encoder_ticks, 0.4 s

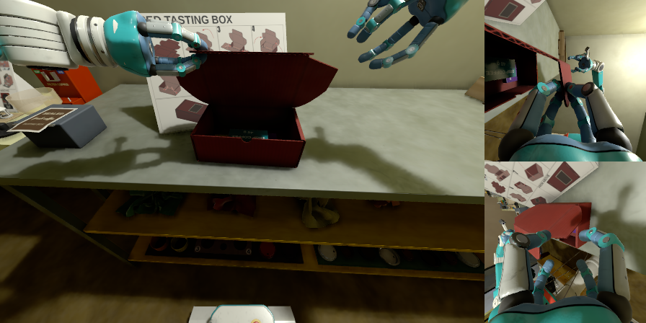R joints 82 72 -87 92 -39 48 -21, 515 -224 222, 11 70 -71, -78 -38 -50, 60, tips 0 -37 123, 36 0 123, 0 36 123, -36 0 123. L joints 54 57 -68 103 -4 19 -64, 489 73 218, 27 -96 -11, 68 10 73, 0, tips 0 7 122, 8 0 123, 0 -6 123, -11 0 123. Torso joints 471. Base. Head 0 43. Camera 159 0 269, 73 0 -68, 0 -100 0
2977,2866,1054,3099,1602,2597,1805,60,0,-37,123,36,0,123,0,36,123,-36,0,123,2659,2699,1279,3219,1999,2259,1323,0,0,7,122,8,0,123,0,-6,123,-11,0,123,471,0,0,2048,2047,2537

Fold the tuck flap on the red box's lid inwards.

2976,2865,1054,3098,1602,2596,1804,60,0,-36,124,37,0,123,0,37,124,-36,0,124,2582,2659,1347,3198,1948,2263,1128,0,0,-15,107,-24,0,95,0,24,96,23,0,95,472,0,0,2048,2047,2536
